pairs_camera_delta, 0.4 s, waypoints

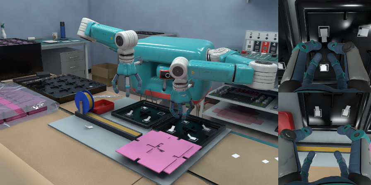R -51 -9 1063, -1 92 39, 9 39 -92, 68, tips 0 -41 123, 41 0 124, 0 40 123, -41 0 123. L 179 94 1050, 12 88 46, 99 -15 2, 22, tips 0 18 123, 18 0 123, 0 -17 123, -18 0 123. Base. Camera 1219, 2 -95 -31

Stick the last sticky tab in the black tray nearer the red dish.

R: position x=-130 y=+24 z=-57 rotation rx=-0.6 ry=-1.2 rz=+2.7 grip=+1 thumb thumb_x=+0 thumb_y=-1 thumb_z=+0 index index_x=+0 index_y=+0 index_z=+0 middle middle_x=+0 middle_y=+0 middle_z=+0 ring ring_x=+0 ring_y=+0 ring_z=+0 | L: position x=+0 y=+0 z=+0 thumb thumb_x=+0 thumb_y=+0 thumb_z=+0 index index_x=-1 index_y=+0 index_z=-1 middle middle_x=+0 middle_y=+0 middle_z=+0 ring ring_x=+0 ring_y=+0 ring_z=+0 | base forward=+0 left=+0 turn_left=+0.0
